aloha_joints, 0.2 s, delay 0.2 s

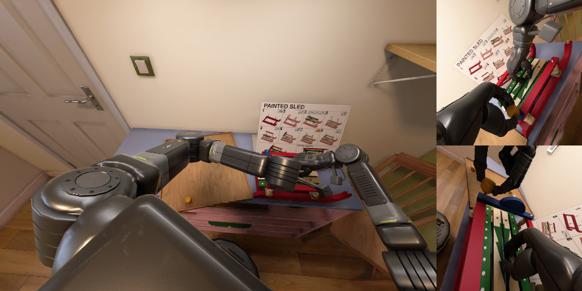R joints 54 16 -51 60 79 -74 -64, 527 -48 78, 1 1 -100, -1 100 1, 13, tips 16 34 123, 24 62 125, 6 61 125, -10 40 66, -22 39 59. L joints 56 19 -74 119 23 -107 84, 394 15 163, 0 -1 -100, -100 -9 0, 21, tips 15 -28 124, 24 -66 126, 6 -63 125, -10 -43 56, -22 -42 51. Torso joints 369. Base. Head 34 49. Camera 54 45 658, 54 37 -75, 57 -82 0
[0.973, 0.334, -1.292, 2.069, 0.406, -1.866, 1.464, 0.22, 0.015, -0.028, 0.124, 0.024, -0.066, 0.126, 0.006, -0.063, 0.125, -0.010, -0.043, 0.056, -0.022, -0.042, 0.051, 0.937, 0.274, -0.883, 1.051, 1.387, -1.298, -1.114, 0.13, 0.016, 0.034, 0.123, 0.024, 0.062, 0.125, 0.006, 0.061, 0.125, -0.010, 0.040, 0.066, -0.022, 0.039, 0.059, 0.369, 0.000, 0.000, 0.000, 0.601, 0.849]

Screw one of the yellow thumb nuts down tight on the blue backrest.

[0.974, 0.331, -1.291, 2.057, 0.406, -1.859, 1.460, 0.07, 0.016, -0.040, 0.121, 0.023, -0.060, 0.124, 0.006, -0.059, 0.124, -0.010, -0.043, 0.056, -0.021, -0.041, 0.051, 0.919, 0.273, -0.885, 1.022, 1.387, -1.286, -1.145, 0.36, 0.012, 0.014, 0.126, 0.024, 0.063, 0.125, 0.007, 0.064, 0.126, -0.010, 0.041, 0.066, -0.021, 0.039, 0.059, 0.368, 0.000, 0.000, 0.000, 0.599, 0.849]
